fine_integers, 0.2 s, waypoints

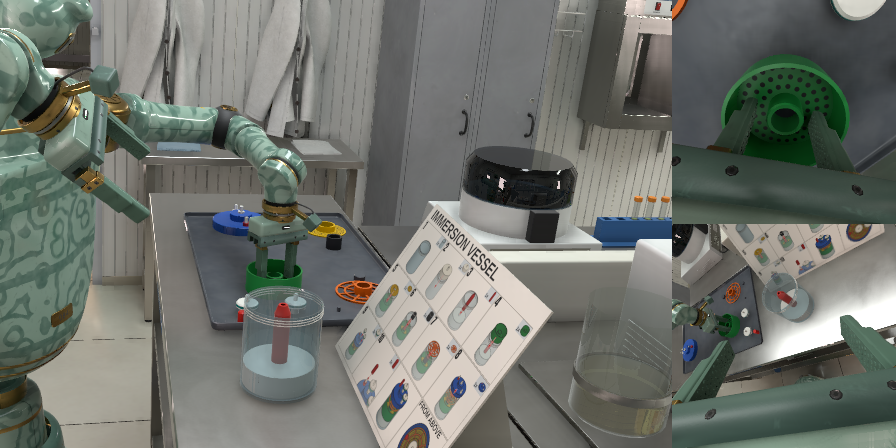R 419 -226 1241, 48 59 -65, 44 -80 -40, 110. L 416 321 915, 0 0 -100, -58 -81 0, 54. Base. Camera 900 -1082 1522, -24 92 -31, 96 28 9
41884,-22615,124090,-24129,-4040,-8401,11000,41596,32148,91459,-29893,9558,19,5364,0,0,0

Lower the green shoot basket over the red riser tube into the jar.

41884,-22622,124100,-24127,-4042,-8403,11000,41579,32082,91621,-29898,9556,12,0,39,-12,-5
